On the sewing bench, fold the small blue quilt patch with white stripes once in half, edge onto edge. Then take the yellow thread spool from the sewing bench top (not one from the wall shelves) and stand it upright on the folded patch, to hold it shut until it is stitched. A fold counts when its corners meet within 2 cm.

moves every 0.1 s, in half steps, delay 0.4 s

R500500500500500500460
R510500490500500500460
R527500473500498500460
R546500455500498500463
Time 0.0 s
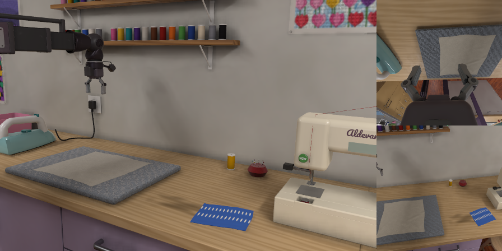C512 R409538586500600500586500449070e392489567

R561500439500498500500
R571500429500498500500
R577500424500496500500
R579500422
R579500422499498498500
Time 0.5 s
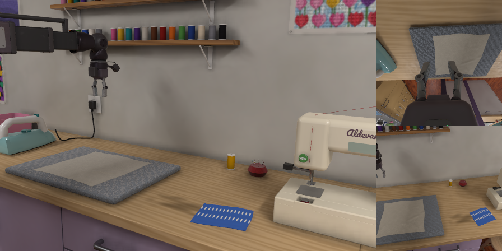C512 R415538581500600500587500450037e397489563

R579500422499496498500
R579500422
R579500420500498500500
R579500420499496498500
R579500422499496498500
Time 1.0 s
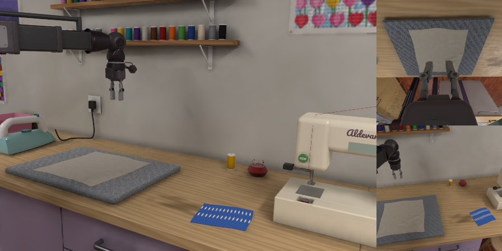C512 R437538559500600500588500453025e414489546

R579500422
R579500422500498500500
R579500422500496500500
R579500422499496498500
R580500421499496498500
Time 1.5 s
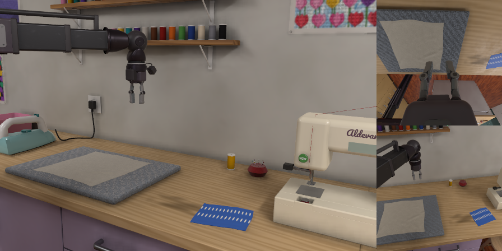C512 R459538537500600500590500455025e434489528

R579500422
R577500421497498500500
R577500421497496500500
R579500422500496500500
R579500422
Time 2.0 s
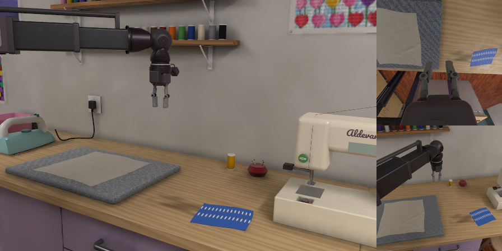C512 R480538516500600501591500458025e454489511

R579500422499498498500
R579500422499496498500
R579500422
R579500420500498500500
R579500420500496500500
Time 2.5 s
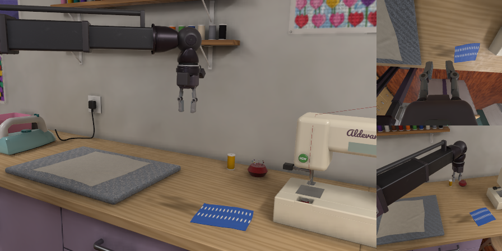C512 R502538494499600500592501461025e475489493

R579500422
R579500422499496498500
R574500426
R568500434500498500500
R555500444500498500500
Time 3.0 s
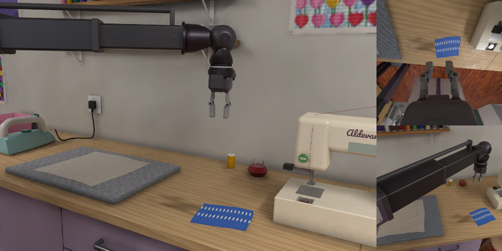C512 R523538473499600500593501464025e496489474

R541500459
R524500475
R511500491
hold
R498500501
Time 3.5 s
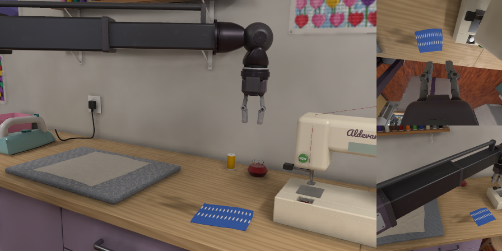C512 R541538455500600500594501466025e515489458

hold
hold
hold
R501506502
R500516500e501516502
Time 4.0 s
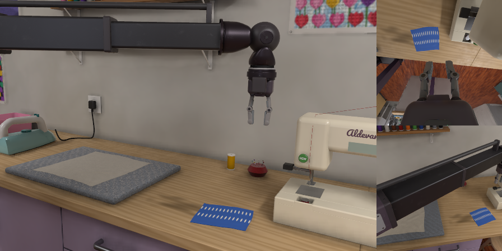C512 R543538453500600500594500466025e518489455

R500526500e500526500
R500534500e500534500
R500544500e501540502
R500552500e500544500
R500558500e501544502
R500558500e501544502
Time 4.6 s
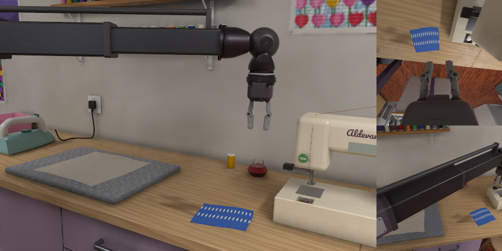C512 R543542453500600500594500466025e518492455

R500556500e501544502
R500558500e501544502
R500558500e501544502
R501556502e501544502
R501556502e501544502
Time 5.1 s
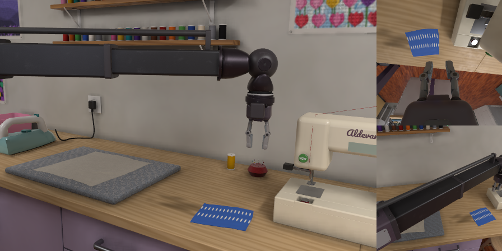C512 R543554453500600500594500466025e518504455

R500556500e500544500
R500558500e500544500
R500558500e500544500
R500556500e498544501
R500558500e498544501
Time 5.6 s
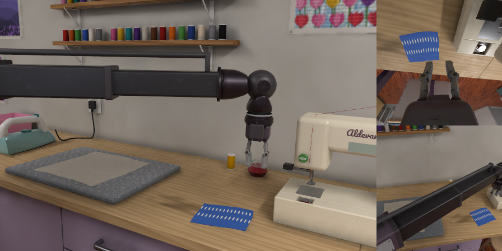C512 R543566453500600500594500466025e518516455

R500558500e500544500
R500558500e500544500
R500558500e498544501
R500556500e498544501
R500554500e498544501
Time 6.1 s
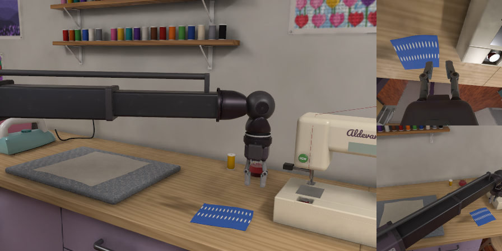C512 R543579453500600500594500466025e518529455

R500548500e498544501
R500538500e498538501
R500522500e498524501
R498508501e498508501
hold
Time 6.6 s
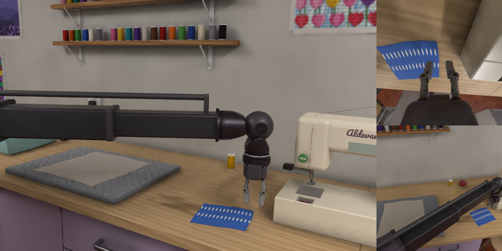C512 R543591453500600500594500466025e518541455

hold
hold
R488500482
R476500465
R480500472
R492500491
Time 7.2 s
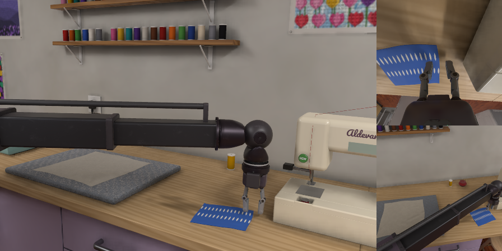C512 R543596453500600500594500466025e518547455

R500500500
hold
hold
R500500500
R500502500
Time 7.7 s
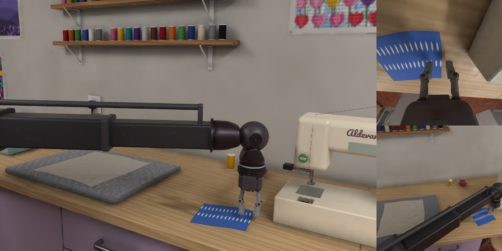C512 R540596448500600500594500466025e514547451

R500506500
R500508500
R500508500
R500508500
R500508500
R500508500
R500506500
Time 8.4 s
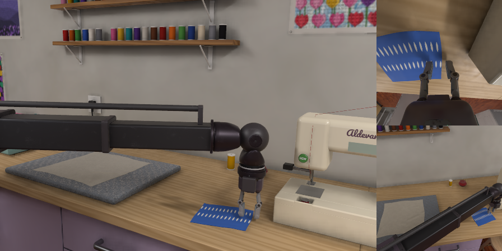C512 R540597448500600500594500466025e514548451

R500504500
hold
R500500500
hold
hold
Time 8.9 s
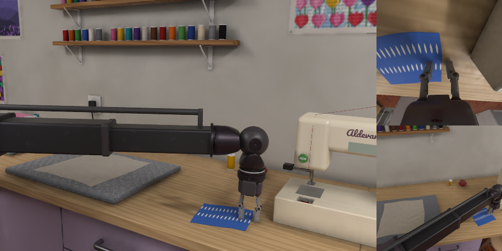C512 R540599448500600500594500466025e514550451

hold
hold
R500500500499500498493
R500500500499500496487
R500500500499500496500
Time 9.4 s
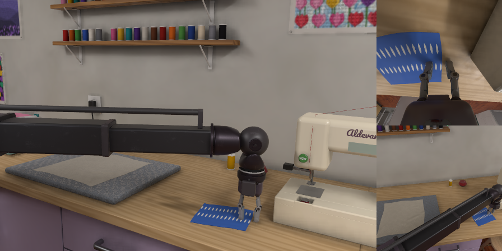C512 R540599448500600500594500466025e514550451

R500500500499500496500
hold
R503502500499500498494
R503502500499500498494
hold
R503500500500500500495
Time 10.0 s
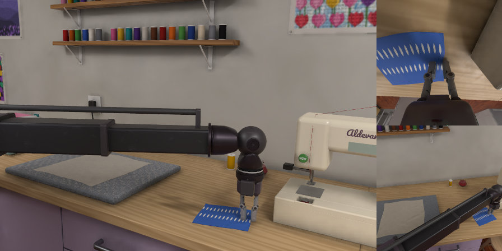C512 R539599448502600500594498466013e513550451

hold
R500500500
R500500500499500498500
R500498500495500488500
R498496501494500477500
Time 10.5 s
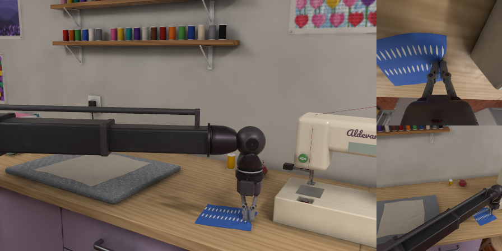C512 R540599448503600499594497466002e513550451

R496492501490500469500
R494488502489500465500
R490484503488500463500
R488480505488500463500
R482474507489500465500
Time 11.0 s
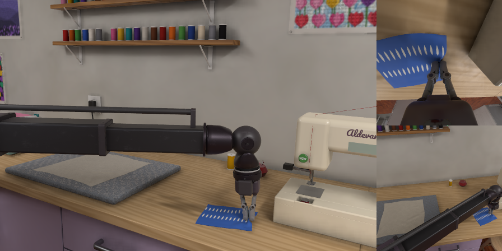C512 R540599448511599497593488466002e509550452

R474472509491500466500
R466470509489500468500
R462470510490500469500
R459472513491500474500
R457474514492500478500
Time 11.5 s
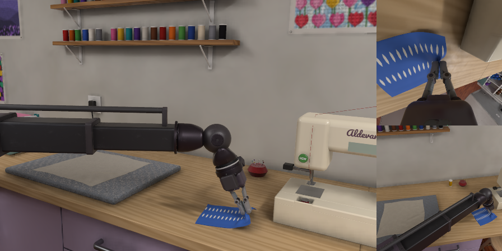C512 R537594449542590487584456469002e491550457

R466480512494500484500
R476486509497500487500
R488494505
R496498501
hold
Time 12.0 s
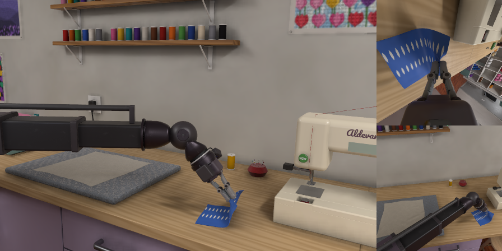C512 R526586452564575480570433474002e470550463

hold
R500504500
R500518500e500518500
R500534500e500534500
R500542500e500542500
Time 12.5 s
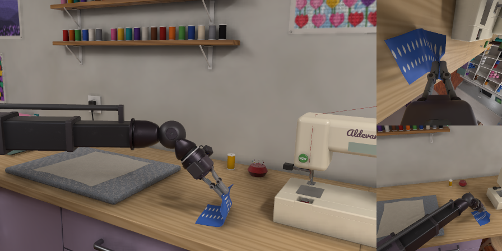C512 R523585454568570479566429475002e464550464

R500536500e500538500
R500522500e500522500
hold
hold
hold
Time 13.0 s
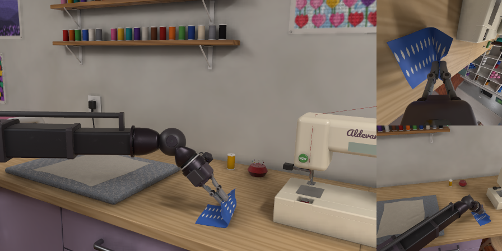C512 R523591454568571479566429475002e464556464

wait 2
R490500503
R479500507
R470498511
R468500511500498500500
R466500512
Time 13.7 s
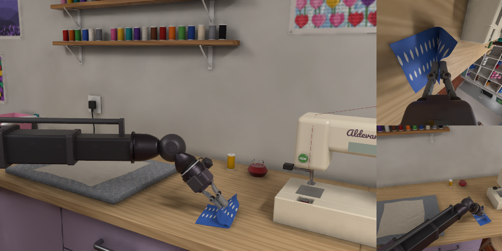C512 R523594454568571479566429475002e464559464

R466500512
R472500510
R479500507500498500500
R490500503
R497500503500500500532
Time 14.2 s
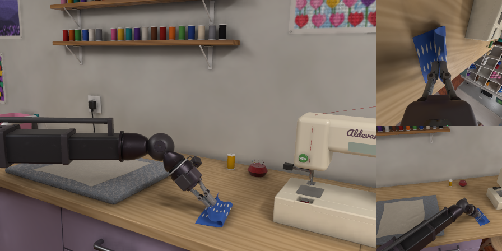C512 R515594456568571480566429475002e457559466

hold
hold
hold
hold
hold
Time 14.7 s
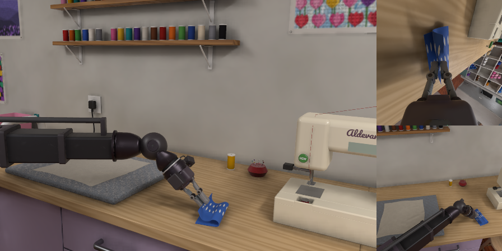C512 R511594458568571480566429476007e452559467

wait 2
R500494500
R500484500e500484500
R500468500e500470500
R500454500e497460500
R500442500e496454501
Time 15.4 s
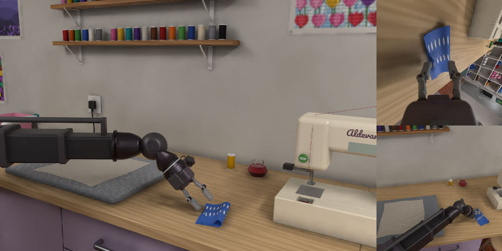C512 R511594458568571480566429476034e452559467

R500442500e496456501
R500446500e498456501
R500450500e500456500
R500448500e500456500
R500452500e502456499
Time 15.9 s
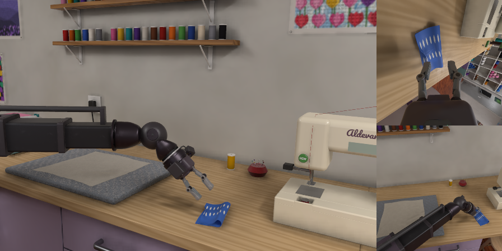C512 R511585457569570480566428476034e452551467

R500464500e504460499
hold
hold
hold
R508506522501498504530
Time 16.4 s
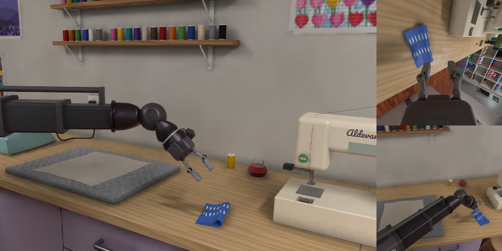C512 R511572457569570480565428476034e452538467

R516512544505498509500
R525518568509498514500
R527522584512498518500
R532522595514498520500
R533522600515496521500
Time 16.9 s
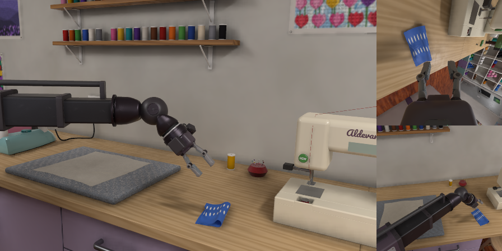C512 R511570459567571481567430476034e453536468

R533522600515496521500
R533520600515496521500
R533518600515496521500
R534516601515496521500
R534514601514496520500
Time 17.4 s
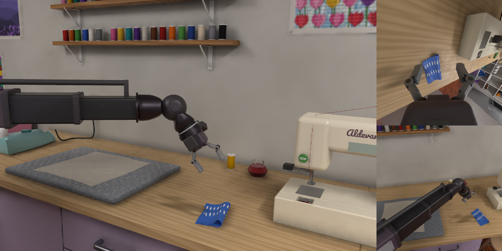C512 R519576482555583490578445471064e466535484

R533512600514498520500
R533510600515498521500
R533508600515496521500
R533506600515496521500
R532504598516496520500
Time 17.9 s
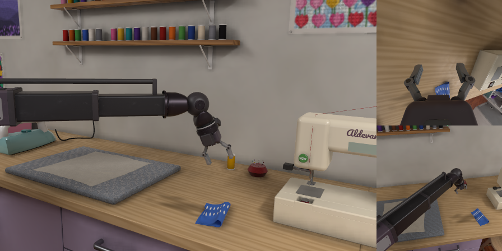C512 R528581509538592503588465468064e484536503

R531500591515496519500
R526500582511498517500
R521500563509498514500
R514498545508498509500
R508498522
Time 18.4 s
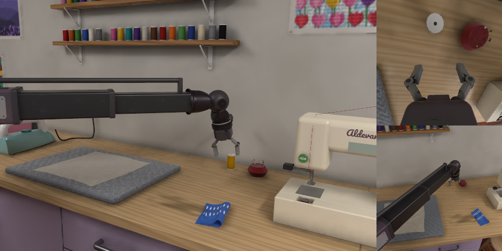C512 R535583533521597515593485467064e502536522

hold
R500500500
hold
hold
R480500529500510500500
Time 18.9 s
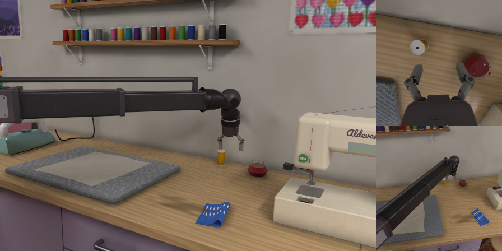C512 R541583551508597524595500468064e512535533

R461500560500518500500
R453500575500522500500
R458500568500520500500
R475500542500512500500
R491500515
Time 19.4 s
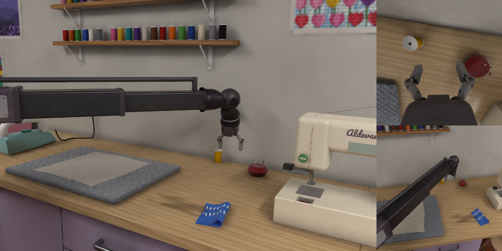C512 R540583553509597524594500465064e511535535

hold
hold
R500502500
R500510500e499512498
R500526500e499526498
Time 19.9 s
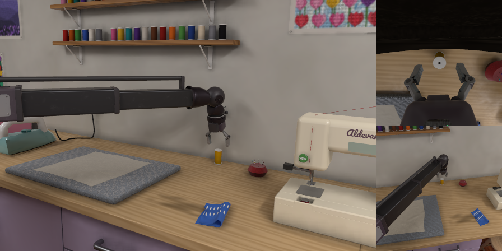C512 R531582567512597522588499453064e501535547

R500542500e500538500
R500550500e500546500
R500548500e499546498
R500538500e499538498
R500520500e499520498
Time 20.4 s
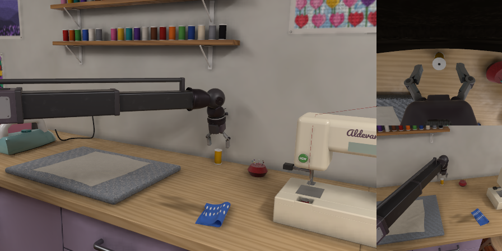C512 R531584567512597522588500453064e501538547

hold
hold
hold
hold
R500500500500502500460
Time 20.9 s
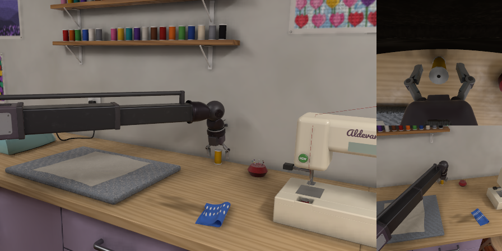C512 R531596567512597522588500453064e501548547

R500500500500502500460
R500500500500500500460
R500500500500500500461
hold
hold
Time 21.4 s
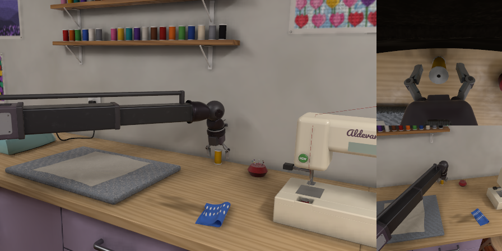C512 R531595567512597522588500453064e501548547

hold
hold
hold
hold
R498496501
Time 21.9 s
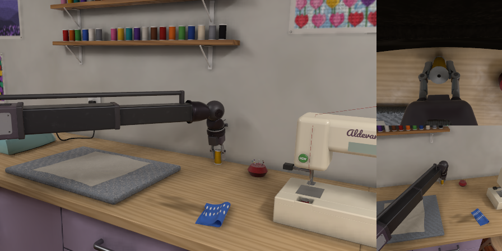C512 R531595567512597522588500452028e501548547

R498486501e499486498
R500470500e500472497
R500460500e502462499
R500464500e500464497
R500478500e500478497
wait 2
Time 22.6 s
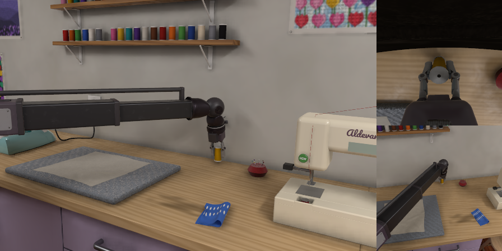C512 R531592567512597522588500452028e501545547

R500502497
R498500478
R493500454
R490500428
R488500409
R487500399
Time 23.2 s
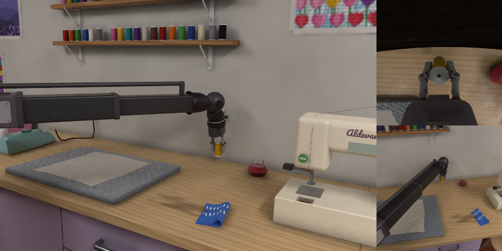C512 R531587567512597522588500452028e501540547

R486500395
R485500393
R485500393
R486500392
R488500394500500500500
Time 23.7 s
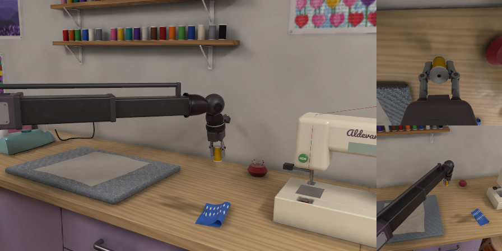C512 R529587550512597522588500452028e498540529

R488500394
R485500393
R485500393
R486500395
R488500394
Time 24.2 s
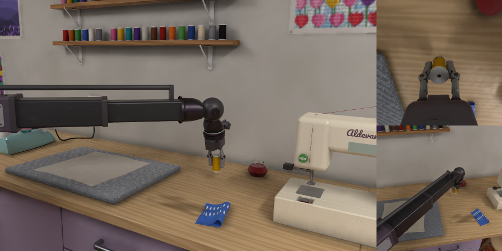C512 R525587521512597523588500452028e494540503

R488500394
R486500392
R486500395
R487500402
R489500414
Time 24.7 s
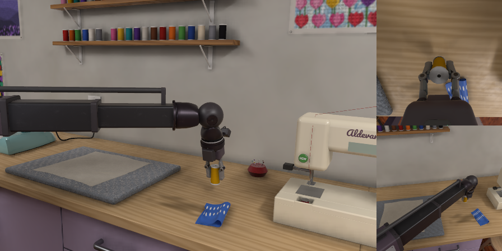C512 R521587489512597523588500453028e490540477

R491500432
R493500454
R497500477
hold
hold
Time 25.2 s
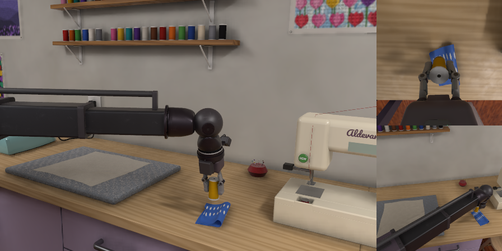C512 R518587464512597523588500452028e486540453

hold
R500504500
R500518500e500518500
R500532500e500532500
R500538500e500538500
R500530500e500530500
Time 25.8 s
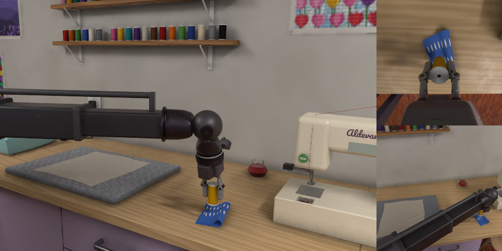C512 R517587455512597523588500453028e486540447

R500514500e500516500
hold
hold
hold
hold
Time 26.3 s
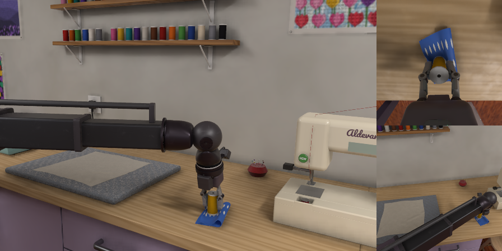C512 R517594455512597523588500452028e486547447

R501500502500500500534
hold
hold
hold
hold
hold
